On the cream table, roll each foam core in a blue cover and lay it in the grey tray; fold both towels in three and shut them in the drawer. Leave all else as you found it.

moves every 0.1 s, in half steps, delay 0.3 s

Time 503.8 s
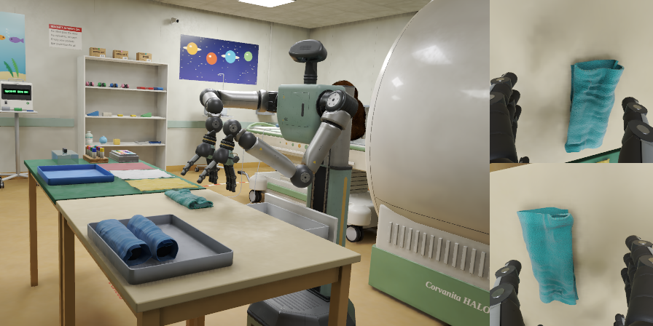C509 R451587708476596485581528551126t500425645i523574647m500574647r477574647e456503787 L472587675476596485419472449126t500576645i523426647m500426647r477426647e562580695

hold
hold
hold
R483500497504500493500e503490490 L482500495504500493500
R467504493509502484500e508478477 L464504491511502485500
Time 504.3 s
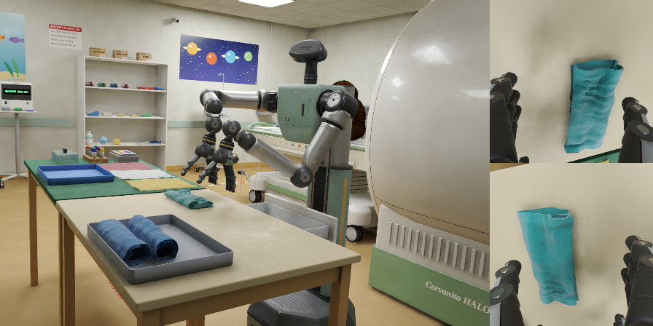C509 R451588708477596485581528551126t500425645i523574647m500574647r477574647e456503787 L471588675477596485419472449126t500576645i523426647m500426647r477426647e562579695

R460508489511502484500e512476461 L456506489511502484500e434460500
R459510487512500482500e517480452 L457508487510502483500
R462506481510500483500e523480442 L460506482510500483500
R467514482511500484500e530498430 L465512481511500484500
R466516479511502484500e541504415 L464512478511500484500
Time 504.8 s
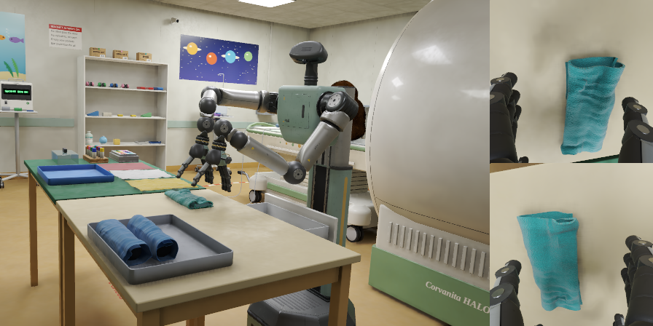C509 R445589707485598491584518552126t500425645i523574647m500574647r477574647e457499783 L465589674485598491416483448126t500576645i523426647m500426647r477426647e552575695

R469518478510502483500e552518403 L467516477511500485500
R479506484505500491500 L481510485505500491500
R494498494 L496500495501500498500
hold
hold
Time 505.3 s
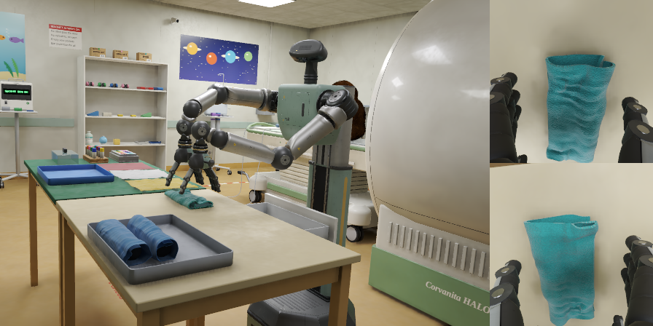C509 R434593702502600501585497552126t500425645i523574647m500574647r477574647e466498763 L454593669502600501415502448126t500576645i523426647m500426647r477426647e538559692

hold
hold
hold
R503500504
hold
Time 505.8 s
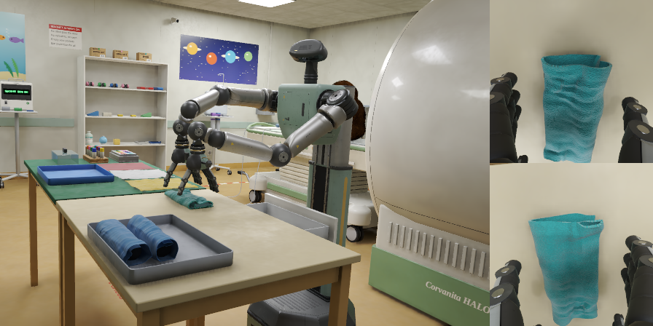C509 R433593701503600502585497552126t500425645i523574647m500574647r477574647e468499761 L453593668503600502415504448126t500576645i523426647m500426647r477426647e537558692

hold
hold
R504510505 L506510506
R504520509 L508520511
R504526509 L509526512
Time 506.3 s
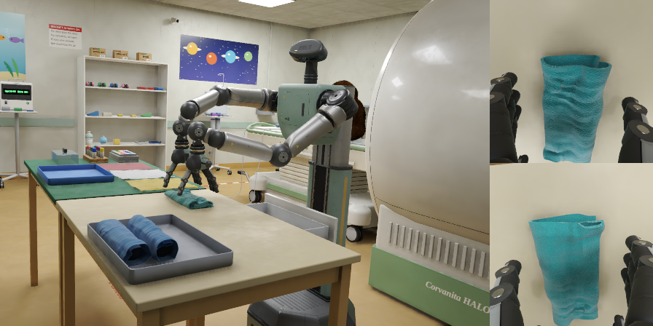C509 R433593701503600502585497552126t500425645i523574647m500574647r477574647e468499761 L453593668503600502415503448126t500576645i523426647m500426647r477426647e537558692

R503526506 L508524511
R504528505 L508524507
R503526504 L505522503
R503524502 L503524502
R505524503 L503522502
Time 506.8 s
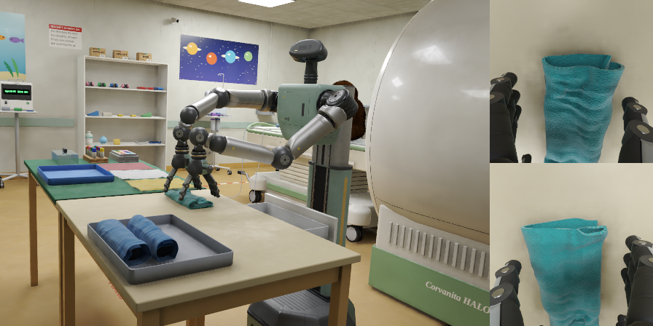C509 R433600702503600502585497552126t500425645i523574647m500574647r477574647e467502761 L455599670503600502415503448126t500576645i523426647m500426647r477426647e539561693

R503514502 L503512502
hold
hold
hold
L503498499
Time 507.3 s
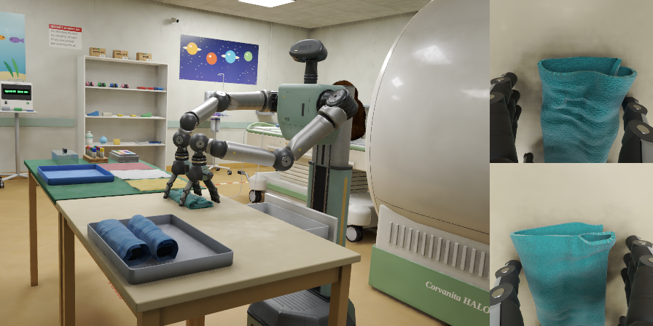C509 R433605702503600502585497552126t500425645i523574647m500574647r477574647e468506760 L455604671503600502415504448126t500576645i523426647m500426647r477426647e540562694

hold
R504496505
hold
hold
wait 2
B499500500
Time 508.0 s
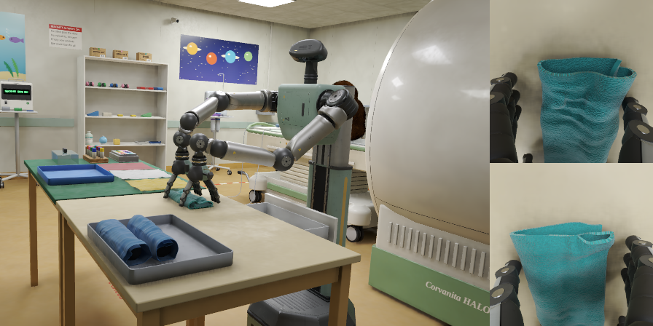C509 R433605702502600502585497552126t500425645i523574647m500574647r477574647e468506761 L455604670503600502415503448126t500576645i523426647m500426647r477426647e540562694

B497500500
B495500500
B493500500
B492500500
B491500500
B491500500
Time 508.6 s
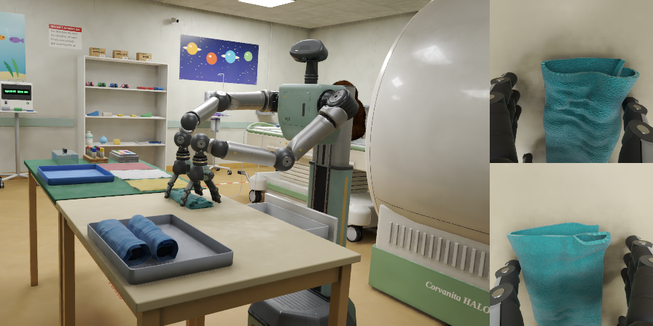C509 R435605703503600502585497552126t500425645i523574647m500574647r477574647e469506762 L456604671503600502415503448126t500576645i523426647m500426647r477426647e541562694

B490500500
B490500500
B490500500
B490500500
B491500500
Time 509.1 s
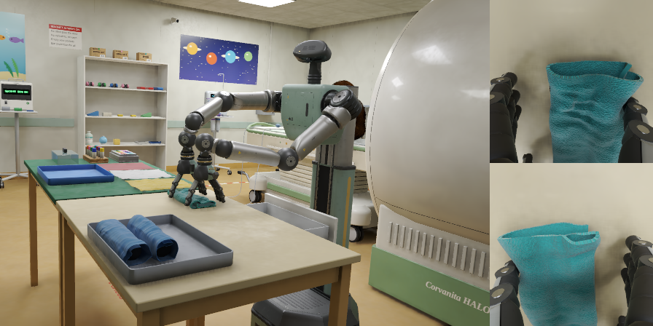C509 R439605706503600502585497552126t500425645i523574647m500574647r477574647e473506764 L461604674503600502415503448126t500576645i523426647m500426647r477426647e545562697

B492500500
B493500500
B494500500
B495500500
hold
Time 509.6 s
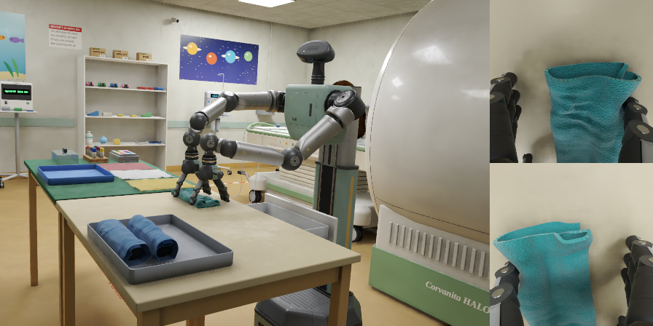C509 R443605708503600502585497552126t500425645i523574647m500574647r477574647e477506767 L465604676503600502415503448126t500576645i523426647m500426647r477426647e549562699

hold
B499500500
B498500500
B496500500
B495500500
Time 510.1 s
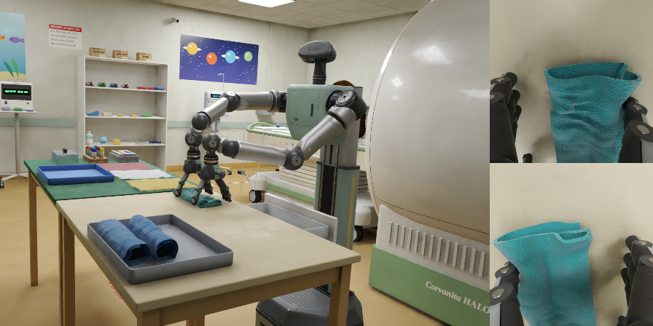C509 R445605709503600502585497552126t500425645i523574647m500574647r477574647e479506768 L466604677503600502415503448126t500576645i523426647m500426647r477426647e551562700

B493500500
B492500500
B491500500
B491500500
L502498501 B491500500
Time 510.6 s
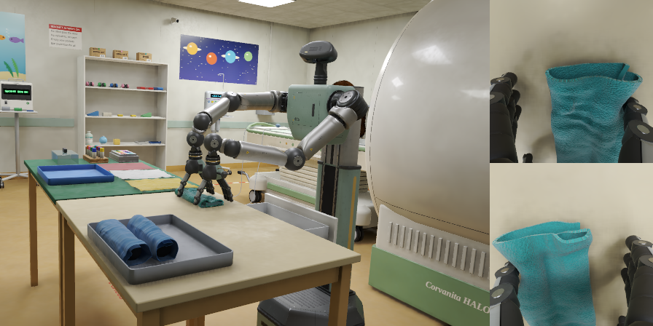C509 R447605711503600502585497552126t500425645i523574647m500574647r477574647e481506769 L469604679503600502415503448126t500576645i523426647m500426647r477426647e553562702

B490500500
B490500500
B490500500
B490500500
B491500500
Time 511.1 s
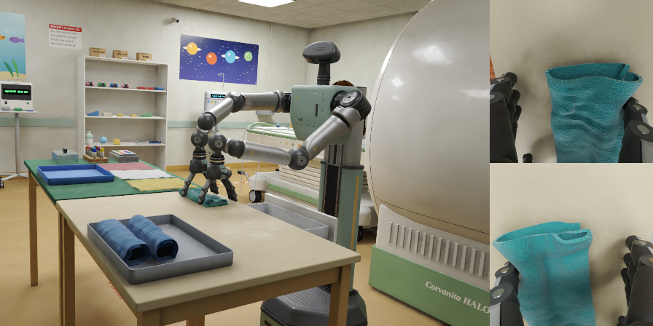C509 R451605713503600502585497552126t500425645i523574647m500574647r477574647e485506772 L473604681503600502415503448126t500576645i523426647m500426647r477426647e558562704

B493500500
B494500500
B495500500
B496500500
hold
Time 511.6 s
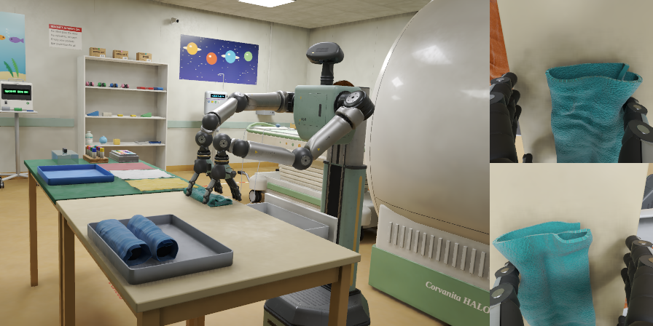C509 R456605716502600502585497552126t500425645i523574647m500574647r477574647e490506774 L477604684503600502415503448126t500576645i523426647m500426647r477426647e562562707

B499500500
B498500500
B495500500
B492500500
B491500500
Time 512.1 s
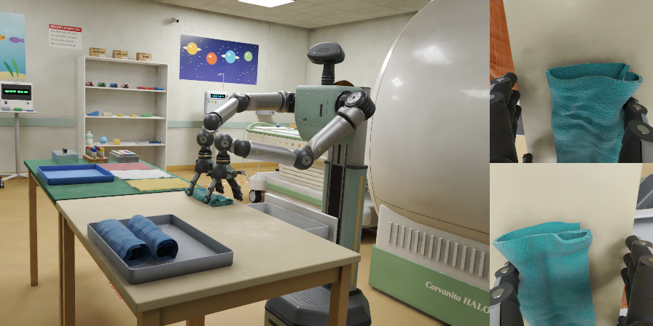C509 R457605717503600502585497552126t500425645i523574647m500574647r477574647e491506775 L478604685503600502415503448126t500576645i523426647m500426647r477426647e563562708

B492500500
B493500500
B495500500
hold
hold
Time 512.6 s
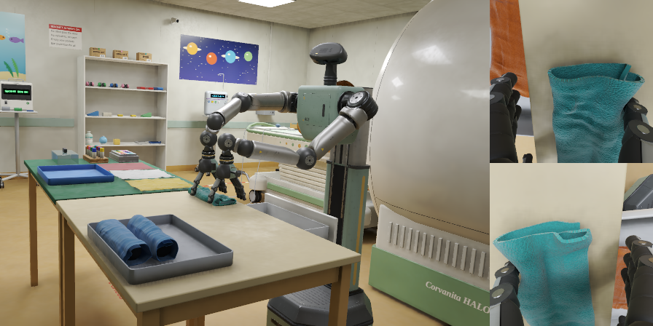C509 R460605719502600502585497552126t500424645i523574647m500574647r477574647e494506777 L482604687503600502415503448126t500576645i523426647m500426647r477426647e566562710

hold
hold
hold
hold
hold
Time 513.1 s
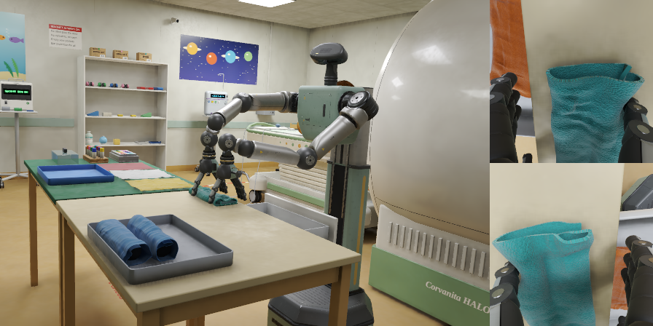C509 R461605719503600502585497552126t500424645i523574647m500574647r477574647e495506778 L482604687503600502415503448126t500576645i523426647m500426647r477426647e567562711

B499500500
B497500500
B495500500
B494500500
B492500500
B491500500
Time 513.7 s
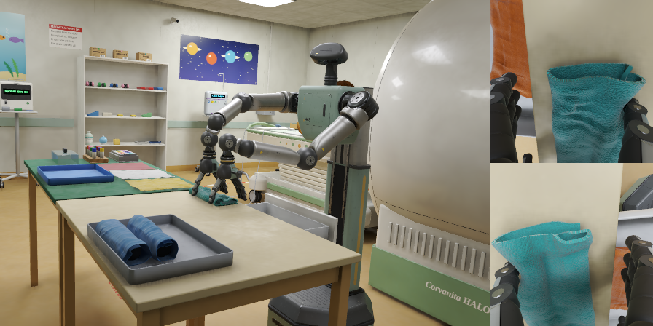C509 R461605720503600502585497552126t500424645i523574647m500574647r477574647e496506778 L483604688503600502415504448126t500576645i523426647m500426647r477426647e568562711

B491500500
B491500500
B490500500
B490500500
B490500500
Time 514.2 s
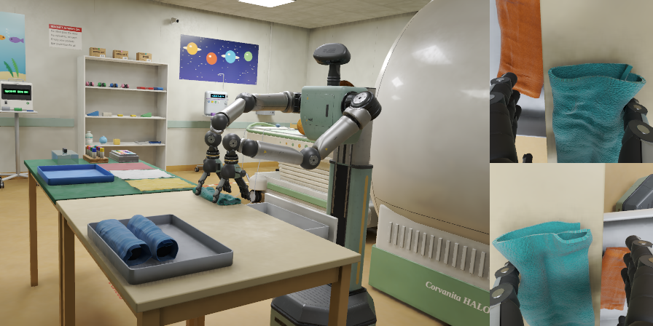C509 R465605722502600502585497552126t500424645i523574647m500574647r477574647e499506780 L487604690503600502415503448126t500576645i523426647m500426647r477426647e571562713

B490500500
B490500500
B491500500
B493500500
B494500500
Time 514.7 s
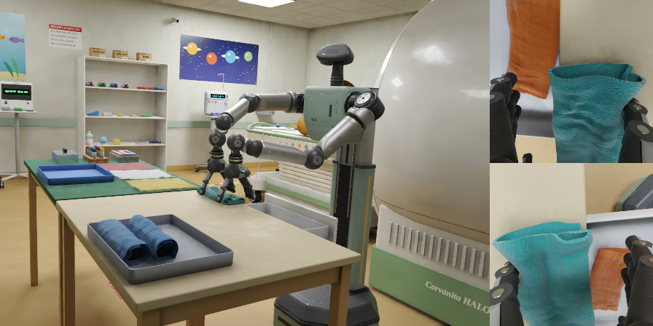C509 R470605725503600502585497552126t500424645i523574647m500574647r477574647e504506783 L491604693503600502415503448126t500576645i523426647m500426647r477426647e576562716

B495500500
B497500500
B498500500
hold
B498500500
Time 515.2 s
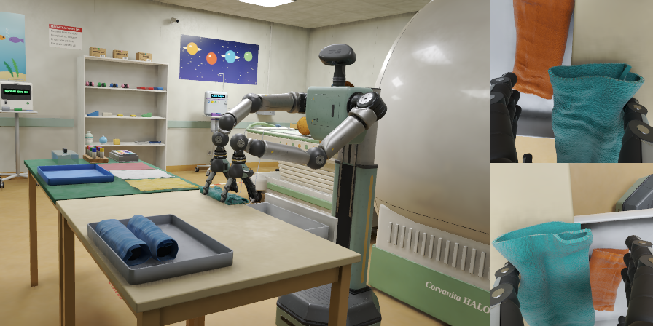C509 R473605727503600502585497552126t500424645i523574647m500574647r477574647e507506785 L494604695503600502415503448126t500576645i523426647m500426647r477426647e579562718

hold
hold
hold
hold
hold
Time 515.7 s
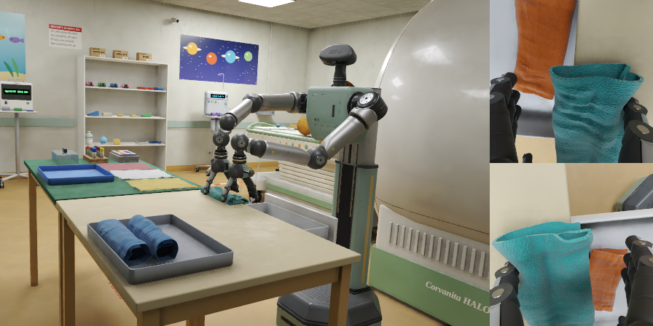C509 R474605727503600502585497552126t500424645i523574647m500574647r477574647e508506786 L495604695503600502415503448126t500576645i523426647m500426647r477426647e580562718

R509498505
R512496507
R513496510
R511498509
R509498505
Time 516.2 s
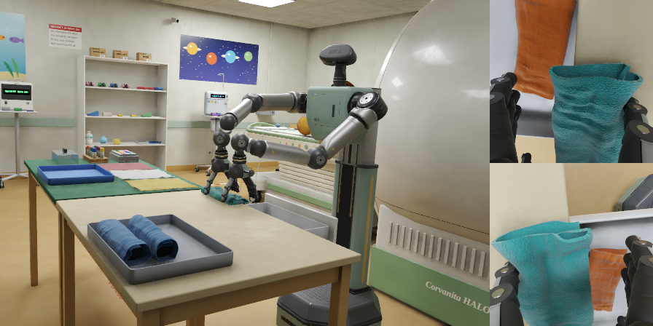C509 R474605728503600502585497552126t500424645i523574647m500574647r477574647e507506786 L495604695503600502415503448126t500576645i523426647m500426647r477426647e580562718

hold
hold
hold
R510498508 L507498504
R515498511 L512498507
hold
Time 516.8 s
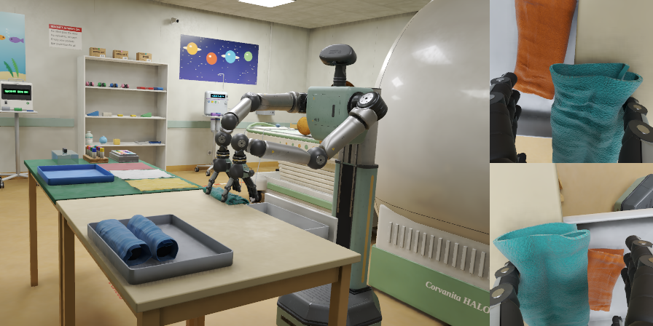C509 R476605729503600502585497552126t500424645i523574647m500574647r477574647e506505789 L495604695503600502415503448126t500576645i523426647m500426647r477426647e580562718

hold
R496498495 L496498495
R487498490 L487496490
R484494489 L484494489
R483490490 L484490489
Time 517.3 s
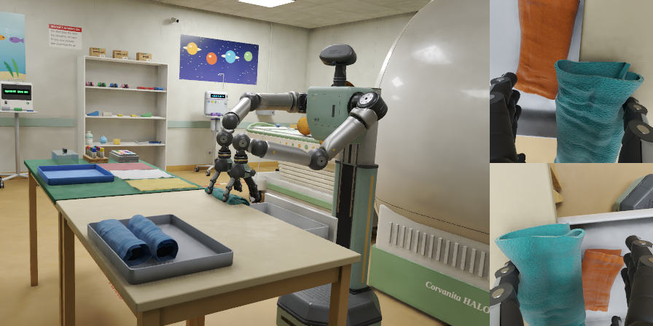C509 R477605730503600502585497552126t500424645i523574647m500574647r477574647e505505791 L496604696503600502415503448126t500576645i523426647m500426647r477426647e581564719

R485482489500500500500 L486484492
R488476493 L490476494
R493468496497500505500 L495470497497500505500
R498464499494500510500 L498464499494500510500
R505460503491500516500 L506464501489500515500
